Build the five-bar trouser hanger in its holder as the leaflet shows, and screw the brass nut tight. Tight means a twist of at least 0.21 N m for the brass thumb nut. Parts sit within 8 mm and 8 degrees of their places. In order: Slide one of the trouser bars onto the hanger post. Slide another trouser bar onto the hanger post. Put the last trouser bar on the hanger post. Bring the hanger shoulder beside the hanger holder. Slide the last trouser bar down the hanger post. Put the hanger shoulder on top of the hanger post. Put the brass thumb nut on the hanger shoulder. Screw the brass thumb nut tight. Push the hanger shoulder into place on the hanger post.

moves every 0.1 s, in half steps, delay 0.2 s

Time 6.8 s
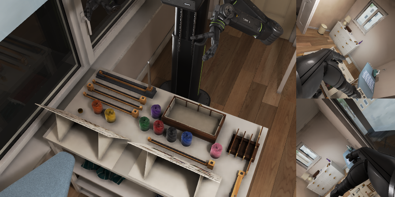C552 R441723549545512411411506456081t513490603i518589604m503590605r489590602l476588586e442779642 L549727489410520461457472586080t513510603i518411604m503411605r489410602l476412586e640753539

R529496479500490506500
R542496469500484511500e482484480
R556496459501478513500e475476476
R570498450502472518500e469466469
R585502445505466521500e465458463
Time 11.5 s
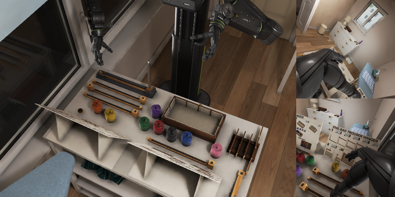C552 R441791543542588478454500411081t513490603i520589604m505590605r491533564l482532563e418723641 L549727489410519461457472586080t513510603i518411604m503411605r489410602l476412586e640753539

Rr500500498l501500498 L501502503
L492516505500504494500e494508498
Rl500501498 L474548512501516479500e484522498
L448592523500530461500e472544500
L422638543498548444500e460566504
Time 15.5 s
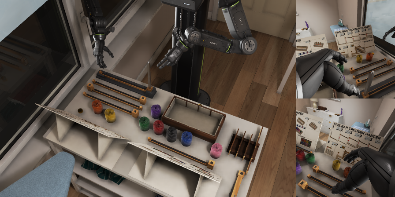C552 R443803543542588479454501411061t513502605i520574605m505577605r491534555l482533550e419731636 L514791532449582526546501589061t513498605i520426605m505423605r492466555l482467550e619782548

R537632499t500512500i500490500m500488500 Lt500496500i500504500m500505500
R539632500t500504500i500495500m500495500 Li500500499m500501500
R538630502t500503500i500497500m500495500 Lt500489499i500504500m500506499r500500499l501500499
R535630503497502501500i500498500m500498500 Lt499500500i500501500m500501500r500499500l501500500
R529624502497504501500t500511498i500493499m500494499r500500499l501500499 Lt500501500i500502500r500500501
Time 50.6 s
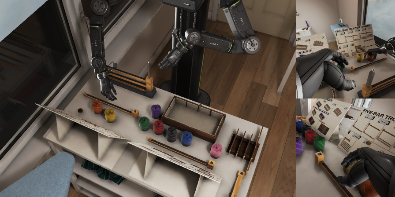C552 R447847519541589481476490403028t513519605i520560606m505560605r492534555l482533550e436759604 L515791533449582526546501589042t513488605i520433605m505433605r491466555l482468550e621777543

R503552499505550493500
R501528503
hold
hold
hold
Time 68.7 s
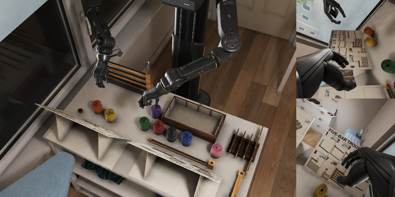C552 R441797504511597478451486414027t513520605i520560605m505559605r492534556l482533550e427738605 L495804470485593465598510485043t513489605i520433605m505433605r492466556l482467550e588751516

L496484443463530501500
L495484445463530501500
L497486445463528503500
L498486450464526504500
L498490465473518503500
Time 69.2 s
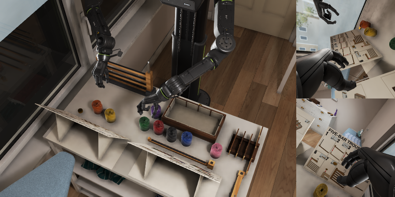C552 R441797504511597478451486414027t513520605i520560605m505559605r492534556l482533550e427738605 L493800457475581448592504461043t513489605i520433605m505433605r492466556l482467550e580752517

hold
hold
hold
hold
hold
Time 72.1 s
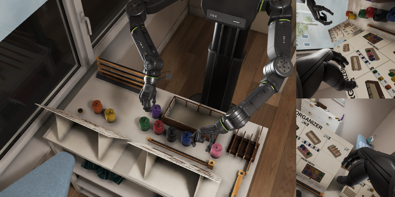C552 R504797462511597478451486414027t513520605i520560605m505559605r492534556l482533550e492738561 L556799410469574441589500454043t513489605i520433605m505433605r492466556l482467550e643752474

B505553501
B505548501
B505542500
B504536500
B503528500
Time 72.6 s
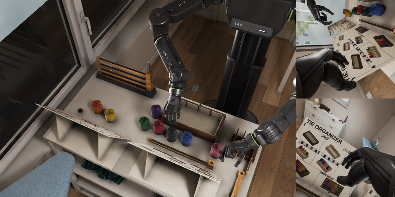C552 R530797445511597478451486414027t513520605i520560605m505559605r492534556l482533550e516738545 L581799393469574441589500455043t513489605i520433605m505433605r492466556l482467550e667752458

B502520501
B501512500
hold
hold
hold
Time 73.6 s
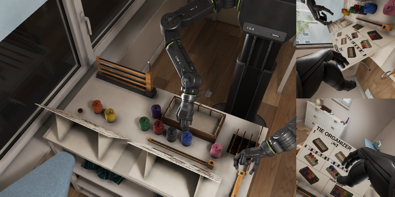C552 R539797439511597478451486414027t513520605i520560605m505559605r492534556l482533550e524738540 L590799387470574441589500455043t513489605i520433605m505433605r492466556l482467550e675752453

hold
L500498504
R501506503e502508494 L503504503e491506501
R502516501e502520494 L503516503e491518501
R504530501e502534494 L503530503e493532502
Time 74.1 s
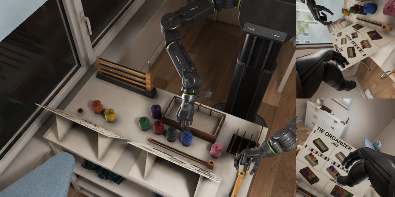C552 R539797439511597478451486414027t513520605i520560605m505559605r492534556l482533550e524739540 L590799387470574440589500454043t513489605i520433605m505433605r492466556l482467550e675753453

R504544501e502546494 L501544503e491544501
R501556503e504556495 L501556503e490554503
R501564503e504562495 L500562504e488560504
R501560503e504560495 L502560505e490558503
R503556503e504556495 L502554505e490554503
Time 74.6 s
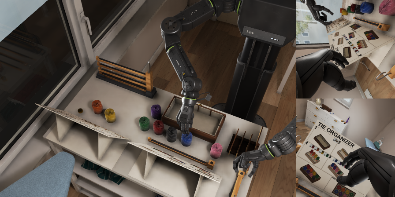C552 R539805439511597478451486414027t513520605i520560605m505559605r492534556l482533550e524748539 L591808387470574441589500454043t513489605i520433605m505433605r492466556l482467550e674762453

R503550503e501552496 L503548503e491550501
R501550503e501552496 L503548503e491550501
R501550503e502552494 L503550503e491552501
R501548503e501552496 L501548503e491552501
R501550503e501554496 L500550504e493552502
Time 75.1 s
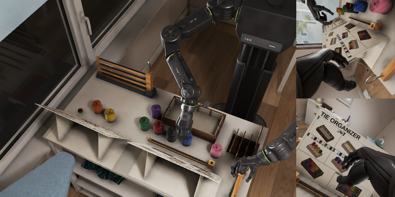C552 R539817439511597478451486414027t513520605i520560605m505559605r492534556l482533550e524759539 L591819387470574441589500454043t513489605i520433605m505433605r492466556l482467550e674773454

R501550503e501554496 L500550504e493552502
R502550501e502554494 L503550503e494552500
R502552501e502554494 L503550503e494554500
R502554501e502556494 L503552503e493556502
R501554503e501556496 L501552503e491554501
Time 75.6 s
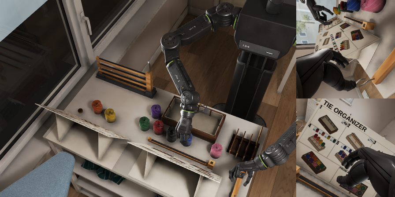C552 R539828439511597478451486414027t513520605i520560605m505559605r492534556l482533550e524771539 L590831387470574441589500454043t513489605i520433605m505433605r492466556l482467550e674784453

R503552503e501556496 L501554503e491554501
R503548503e501554498 L501548503e496552500
R501538503e501548498 L503538503e499548497
R501526503 L503524503e498534499
hold
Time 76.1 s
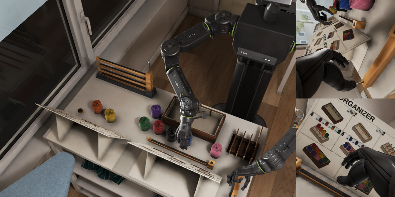C552 R539840439511597478451486414027t513520605i520560605m505559605r492534556l482533550e524782539 L590842387470574441589500454043t513489605i520433605m505433605r492466556l482467550e675796453

hold
hold
R504524501 L507522505t500498500i500502500m500501500
R508548501503500499500 L511544504t500497500i500501500
R510564502503498497500 L511556504t500492499i500504500m500504500r500500499l500500499
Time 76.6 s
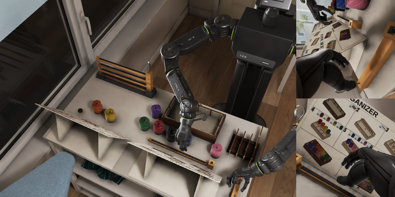C552 R539842439511597478451486414027t513520605i520560605m505559605r492534556l482533550e524784539 L591844387470574440589500454043t513488605i520433605m505433605r492466556l482467550e675798453

R510566502 L509556505t500498500i500501500m500501500r499500500l500500501
R507558503 L505546504t500493499i500505500m500504500r500500499l500500499
R506550502 L505540504t500502500i500501500m500500501r500500501l500500501
R503542503500500500500 L503532503i500499500m500499500
R501536503e511514487 L503530503i500498500m500499500
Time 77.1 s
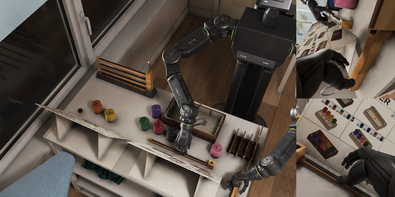C552 R541855439513597479452488413027t513520605i520560605m505559605r492534556l482533550e527791538 L592855387469574441589500454032t513482604i520437605m505437605r492466555l482467549e671803456

R502530501 L500526504
R502526501 L502524505
R501526503
R501522503
R501514503
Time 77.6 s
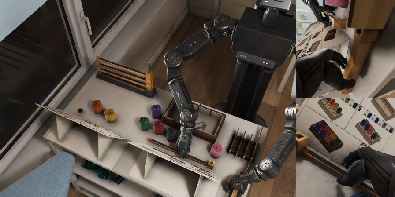C552 R541862439513597479452488413027t513520605i520560605m505559605r492534556l482533550e529794536 L592862387469574441589500454036t513485604i520436605m505436605r492466556l482467550e667805458

hold
hold
R502506501
hold
Rt499499500
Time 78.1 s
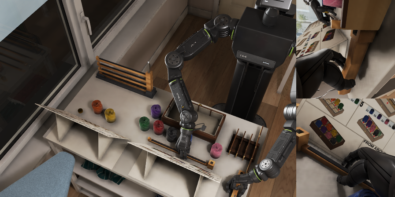C552 R541864439513597480452488413026t513520605i520560605m505559605r492534556l482533550e529795536 L592862387469574440589500454036t513485604i520436605m505436605r492466556l482467550e666805458

Rt500505500i500495500m500495500 L501500503t500495500i500505500m500505500
R500504500
Ri500495500m500495500 Li500505500m500505500
Rt500506500i500494500m500500499 Lt500496500i500505500m500505500
Ri500495500m500501500 Li500505500m500505500
Rt500506500i500494500 Lt500497500i500505500m500505500
Rt499506499i500500499 Lt500496500i500505500m500505500
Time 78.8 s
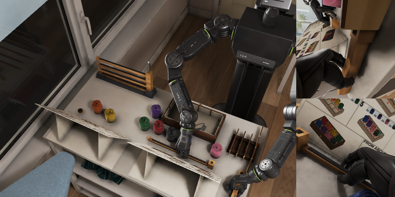C552 R541864439513597480452488413017t513524605i520553606m505555605r492534556l482533550e529795536 L592862387469574441589500454024t513479604i520443605m505443605r492466556l482467550e666805458

Rt500505498i500497499m500498499r500500499 Li500505500m500501500
Rt500512496i499494498m500495498r500500498l501500498 Li500502499m500502499r500500499
Rt501517494i498489497m500492497r500500497 Lt500490497i499505498m500505497r500500498l501500498
Rt501518494i498489496 Lt501483494i499508497m499508496r500500497
Ri498489496r500500498l501500498 Lt501482494m499508496
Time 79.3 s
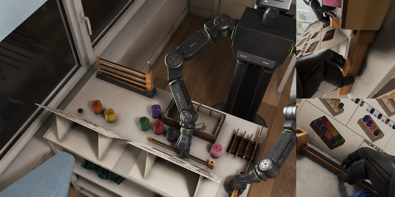C552 R541864439513597479452488413012t513527604i520551606m505552604r492534554l482533549e529795536 L592862387469574441589500454018t513478605i520446605m506446605r492466555l482467550e666805458

R501496503r500500498 L501490503i499509497m499509497r500500498l501500498
R501486503r500500498l500500498 L499478504r500500498
R501468503r500500498l500500498 L494460504r500500498l500500498
R502448501t501512496i499492497m499498499r500500498 L488440508r500500498l500500498
R499428502m499497499r500500498l500500498 L491416518497502501500e547472477
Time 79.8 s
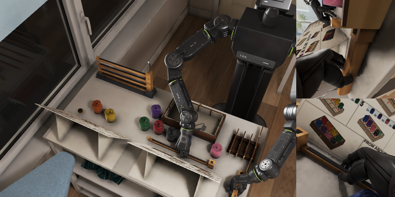C552 R541864439513597480452488413011t512528604i520551605m506552604r492534551l483533546e529794537 L592861387470574441589500454017t513477604i520447605m505447605r492466552l483467547e668804457

R494414504502500501500t503513496m499496498r500500498 L501394532497504503500i498509497r500500498l500500498e575464473
R482400508t503515495i498491497m500495498r500501498l500501498 L517384551494506504500e600460472
R466390515503498499500t504516495i498490497m500494498 L533388572494510504500r500500498l500499498e613458479
R455384524503498497500t504517494 L539398590494514504500
R447382531505498498500r499501499l500501499 L537412606494520504500
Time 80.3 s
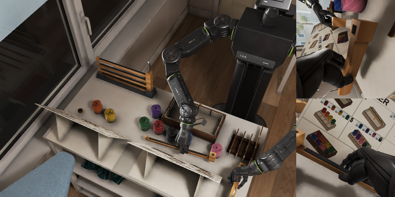C552 R539847439512597480452488413012t512527604i520551605m505553604r492534548l482534544e524785540 L591842392468572439588500453017t513477604i520447605m505447605r492466549l482467544e685797452

R445382539505498498500t503517494m500494497e474436546 L522430617496526505500r499499499l500499499
R443384543505498498500e477440549 L499450626497532503500
R444384545e479442550 L473472627499536502500
R446386548503498497500 L450492622500538500500
R447386550505500498500 L430508612503538499500r500499499l500499500
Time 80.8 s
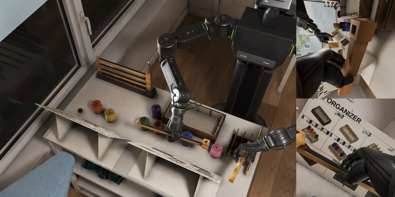C552 R527823446514597483453491412011t513527604i521551606m506552604r491535547l482535543e518771550 L596826415456569442579500439017t513477604i520447605m505447605r491466548l482466543e701792452

R449384551505500498500 L414520604503538497500
R451388550505498498500 L406530595504538495500
R455396545503498497500 L401534587505536493500
R467418537 L402536578505534493500e388518509
R481450523 L407536570505532493500e389516516
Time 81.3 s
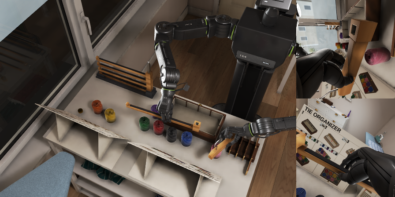C552 R516800457516598486453495412011t513527604i521550606m506552604r491535547l482535543e516763560 L579829438444571457560499420017t513477604i520447605m505447605r491465547l482465543e686797452

L428528554504526495500e410512517
Rt504517494i497489496r500501499 L460516532e444508513
hold
L500500504
hold
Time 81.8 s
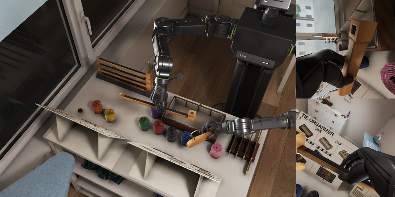C552 R512792460517598486453496412011t513527604i520551606m506552604r491536547l482535543e516761562 L563836450440574471544500410017t513477604i520447605m505447605r491465547l482465543e670799455

hold
hold
hold
L503498499
R504496501
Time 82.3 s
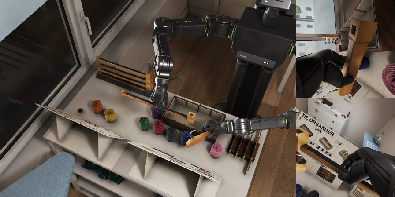C552 R513792460517598486453496412011t514527604i519551606m506551604r491536547l482535542e516761562 L563836450440574471544500410017t513477604i520447605m505447605r491465547l482465543e670799455

hold
hold
hold
B500498500
Rt502517494i499489496 B499493500
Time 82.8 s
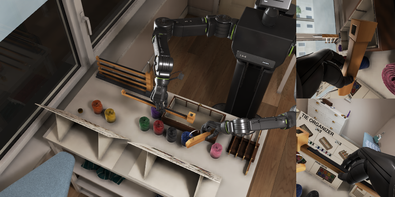C552 R513791460517598486453496412011t514527604i519551606m506551604r491536547l482535542e516761562 L563836450440574471544500410017t513477604i520447605m505447605r491465547l482465543e670800455

B498486500
B497479500
B496472500
L499498504 B495465500
B495459500
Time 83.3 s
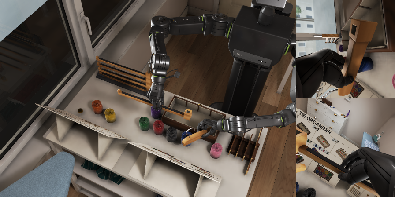C552 R506791465517598486453496412011t513527604i520551606m506552604r491536547l482535542e509761567 L556836455440574471544500410017t513477604i520447605m505447605r491465547l482465543e663799460

B494454500
B493449499
B493444499
B492441500
B492439500
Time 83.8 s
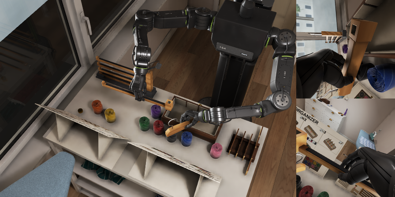C552 R481791483517598486453496412011t513527604i520551606m506552604r491536547l482535542e487761583 L531836472440574471544500410017t513477604i520447605m505447605r491465547l482465543e641800475

B492437500
B491436500
B491437499
B492438499
B492439500
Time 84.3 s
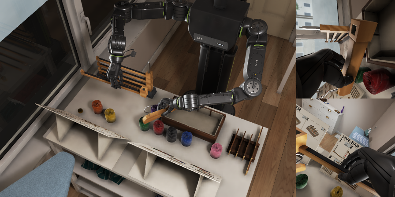C552 R455792501517598486453496412011t513527604i520551606m506552604r491536547l482535542e458761603 L505836490440574471543500410017t513477604i520447605m505447605r491465547l482465543e612800495

B492442500
B493446500
B494450500
B494455500
B494460499
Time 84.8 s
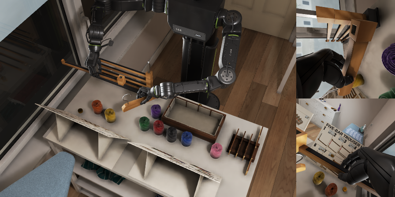C552 R429791519517598486453496412011t513527604i520551606m506552604r491536547l482535542e433761621 L479836508440574471543500410017t513477604i520447605m505447605r491465547l482465543e586800513

B495466499
B497473500
B498481500
B498488500
B499494500
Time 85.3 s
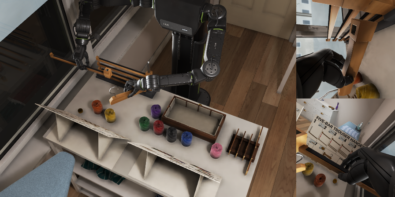C552 R414792530517598486453496412011t513527604i520551606m506552604r491536547l482535542e419761631 L464836519440574471543500410017t513477604i520447605m505447605r491465547l482465543e572800523

hold
hold
hold
hold
L482518508
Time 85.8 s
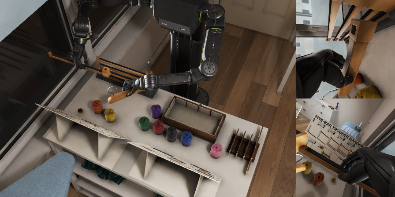C552 R414791530517598486453496412011t513527604i520551606m506552604r491536547l482535542e417761632 L464836519440574471543500410017t513477604i520447605m505447605r491465547l482465543e571800524

Rm499496498 L463538512500498500500
L456556513
L461562513
L475566510
L489568507
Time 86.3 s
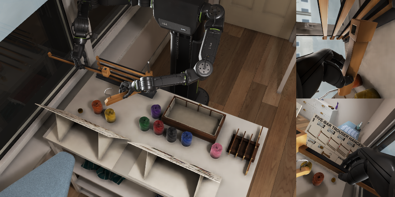C552 R413792530517598486453496412011t513527604i520551606m505552604r491536547l482535542e417761632 L457845521440575471544500410017t513477604i520447605m505447605r491465547l482465543e563803528

L499566504
L504562501
L504550501
L504536501
L504524501
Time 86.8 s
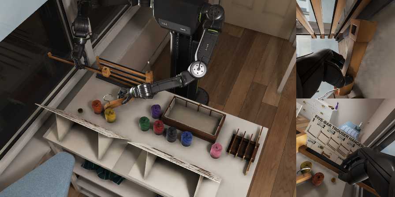C552 R413791530517598486453496412011t513527604i520551606m505552604r491536547l482535542e417761632 L455858521440574471544500410017t513477604i520447605m505447605r491465547l482465543e559810534

L504516501t500483494r500499500
L504510501
hold
hold
hold
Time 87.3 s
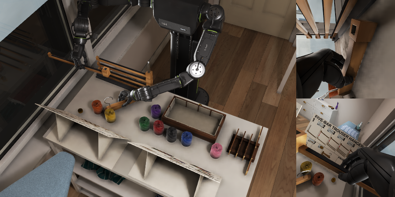C552 R413791530517598486453496412011t513527604i520551606m505552604r491536547l482535542e417761632 L455862521440574471544500410017t512476604i520447605m505447605r492464547l482465543e558811536

Lt500491498i499505499m500504498
Rt503516494i498488495 Lt501500500i501500500m500501500
Lt500501500i500499500m500499500
Lt500501500i500498500m500498500
Lt500501500i500498500m500498500
Lt500502500i500497500m500497500
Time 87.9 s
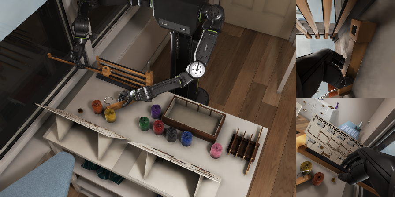C552 R413791530517598486453496412011t513527604i520550605m505552604r491536547l482535542e417761632 L455862521440574470544500410021t512479604i520445605m505445605r492464547l482465543e558811536

Lt500508500i500491500m500491500r500502502l500502502
Lm500491500r500502503l500501502
Lt500505500r500501505l501502505
Li500497500r500500504l501501503
Li500499500r500500502l500500502
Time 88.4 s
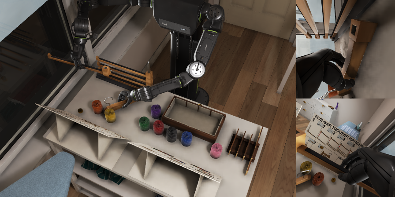C552 R413791530517598486453496412011t513527604i520550605m505552604r491536547l482535542e417761632 L455863521440574470544500410037t512486604i520436605m505436605r492466550l482466545e558811536

Lr500500502l500500501
Ll500500501
Lr500500502l500500501
Lr500500502l500500501
Ll500500501
hold
Ll501500501
hold
R504498501 L504496501
Re500496496 L504492501e497488497
Re499492497 L502486501e497482497
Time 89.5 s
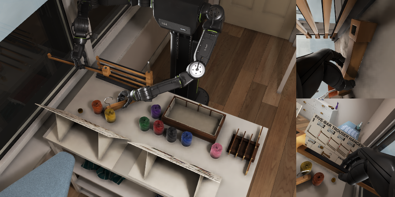C552 R413791530517598486453496412011t513527604i520550605m505552604r491536547l482535542e417761632 L455862521440574471544500410038t512486604i520435605m505435605r492466555l482467550e558811536

R504498501e499488497 L502478501e496476499
Re499484497 L502474501e495474502
Re499480497 L503468503e497470503
Re499478497 L503464503e497464503
Re499474497 L504458501e497460503
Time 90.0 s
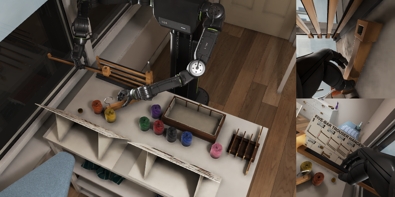C552 R414792530517598486453496412011t513527604i520550605m505552604r491536547l482535542e417759632 L455858521440574470544500410038t512486604i520435605m505435605r492466555l482467550e558807535

R504500501e499472497 L504454501e497456503
Re499468497 L504450501e497452503
Re499468497 L504448501e497450503
Re499466497 L504446501e497448501
Re500468496 L504444501e497448501
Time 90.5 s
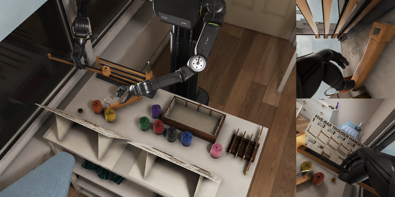C552 R414792530517598486453496412011t513527604i520550605m505552604r491536547l482535542e417753633 L455848521440574470544500410038t512486604i520435605m505435605r492466555l482467550e558797535

Re500466496 L502442501e498446499
Rt504517495m500496499e500468496 L501440503e498448499
Re500468494 L501442503e498448499
Re500470494 L503444503e497450501
Re501468492 L504448501e497450503
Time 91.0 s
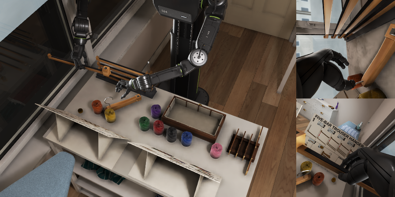C552 R414792530517598486453496412011t513527605i520550605m505552604r491536547l482535542e417745633 L455837521440574470544500410038t512486604i520435605m505435605r492466555l482467550e559786534

Re501468492 L504448501e497450503
Re501468492 L504450501e497450503
Re501468492 L504450501e495450502
Re504468491 L504454501e494452504
R504496501e504468491 L504458501e493454506
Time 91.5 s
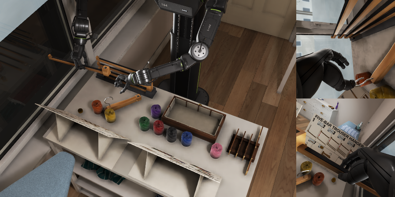C552 R414792530517598486453496412011t513527605i520550605m505552604r491536547l482535542e417739632 L455827521440574470544500410038t512486604i520435605m505435605r492466555l482467550e559776534

Re504470491 L503462503e493458506
Re504476491 L503466503e494464504
R504496501e503482493 L504472501e494472504
Re503488493 L504478501e495478502
R504494501 L504484501e495486502
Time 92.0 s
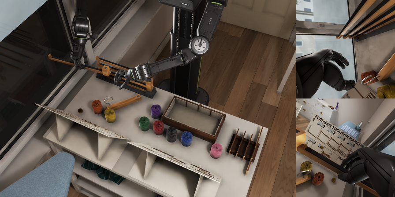C552 R413792530517598486453496412011t513527605i520550605m505552604r491536547l482535542e418733631 L455819522440574471544500410038t512486604i520435605m505435605r492466555l482467550e558768535

hold
hold
hold
L525486503514480490500t500502500i500498500m500498500
L545476506528462483500
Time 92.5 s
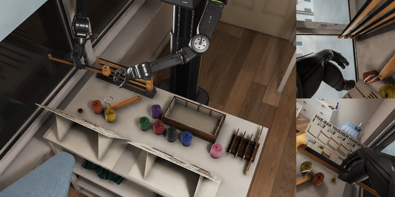C552 R414792530517598486453496412011t513527605i520550605m505552604r491536547l482535542e418732631 L455818522440574471544500410038t512486604i520435605m505435605r492466555l482467550e558766535

L560468510538450478500
L566468512543444478500
L566468512546442481500
L564470511545440483500
L562470511545440487500e562478478
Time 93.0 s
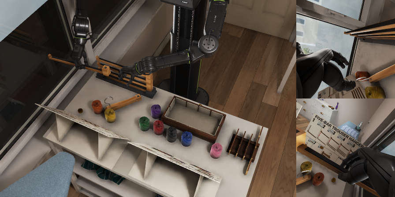C552 R414791530517598486453496412011t513527605i520550605m505552604r491536547l482535542e418732631 L468812523464590475575512435042t512488604i520434605m505433605r492466555l482467550e571762528

L562470511545438489500e561484485
L562470511544438491500
R509498504t505517494m500495498 L564470511543436493500
R541494516506502502500 L564470511543436495500
R578492532510504502500 L564470511543436499500
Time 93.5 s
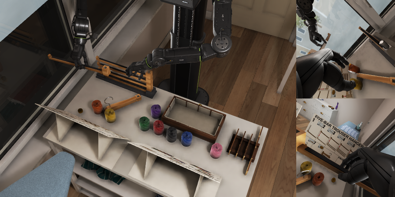C552 R414791530517598486453496412011t513527605i520550605m505552604r491536547l482535542e418731631 L480807525478597490595519476042t512488604i520433605m505433605r492466555l482467550e585759525

R604490541510504502500 L564470511542436501500
R614492549508502501500 L565472510542436503500
R614492554506502500500t502518493i497488495m500496498 L564472511542436503500
R614494556 L564472511541436505500
R612494560502502501500 L566472512540436507500
